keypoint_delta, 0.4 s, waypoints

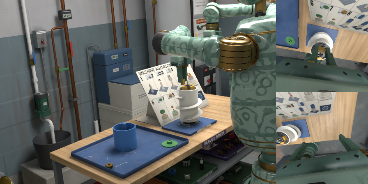R 364 295 1792, 0 100 0, 62 0 78, 110. L 183 382 1625, 0 100 0, 71 0 70, 23. Base. Camera 613, -2 25 97, 100 8 0

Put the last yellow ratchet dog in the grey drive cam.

R500500500 L500516498482501486515501518 B500500500
